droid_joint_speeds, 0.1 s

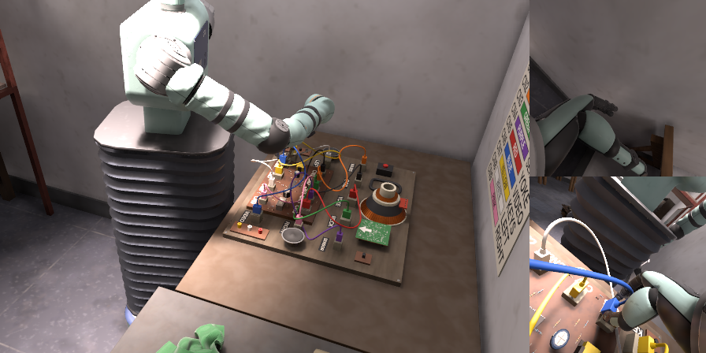R joints 59 8 -66 69 -130 116 49, 326 44 865, 0 -12 -99, -95 30 -3, 9, tips 13 24 104, 13 54 105, 6 38 54. L joints -35 15 -38 54 26 93 100, 53 304 709, 94 1 34, -27 -61 74, 81, tips 13 10 103, 18 -89 104, 3 -90 105. Torso joints 320. Base. Camera 329 -1167 1613, -4 82 -56, 100 8 4

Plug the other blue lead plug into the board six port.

[0.07, 0.05, 0.04, 0.13, 0.04, 0.08, 0.07, 1.00, 0.000, 0.000, 0.000, 0.000, 0.000, 0.000, 0.000, 0.000, 0.000, 0.00, 0.00, 0.00, 0.00, 0.00, 0.00, 0.00, 0.00, 0.000, 0.000, 0.000, 0.000, 0.000, 0.000, 0.000, 0.000, 0.000, 0.000, 0.000, 0.000, 0.00]
